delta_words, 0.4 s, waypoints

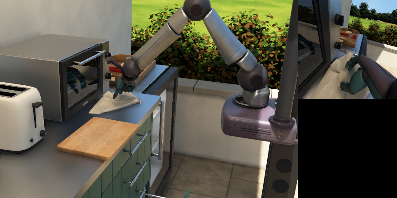R -124 582 1624, -43 88 20, 26 -9 96, 47, tips 15 16 124, 24 78 125, 6 77 125, -10 40 66, -21 39 60. Camera 1535, 1 35 94, 100 -3 0

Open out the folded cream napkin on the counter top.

R left 2 down 26 away 2 tipaway 1 tipleft 1 open 1t500500500i500501500m500500500r500500500l500500500
